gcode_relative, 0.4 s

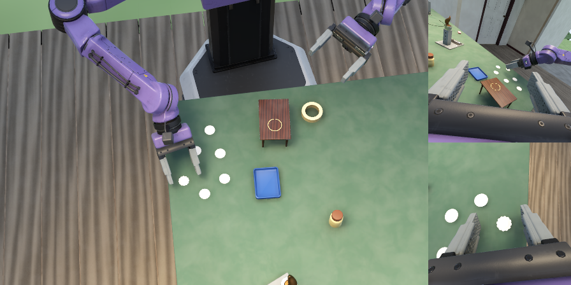R 592 -332 41, 70 7 -71, 10 -99 0, 64. L 471 79 210, 54 -84 -7, -82 -55 17, 94. Camera 1352 -365 1706, -44 7 -89, 24 97 -4

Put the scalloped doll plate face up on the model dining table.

T1 G91 G1 X3.9 Y-2.6 Z-17.4 A0.0 B0.0 C0.0 S38.5
